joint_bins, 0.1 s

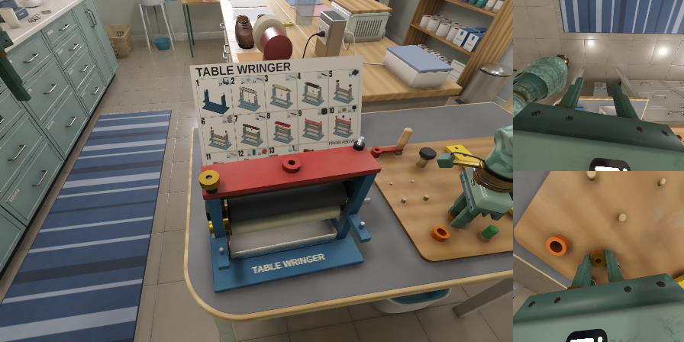R joints 102 54 -113 77 -108 82 -77, 553 -405 24, 0 -1 -100, 97 -24 0, 25. L joints 140 64 -117 83 -120 127 -116, 496 463 286, -1 1 -100, 100 5 0, 54. Torso joints 263. Base. Head 7 45. Camera 178 9 500, 70 8 -71, 12 -99 0

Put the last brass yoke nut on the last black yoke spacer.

137 129 127 132 127 136 115 35 128 128 128 128 128 128 128 125 128 128 128 128 128 128
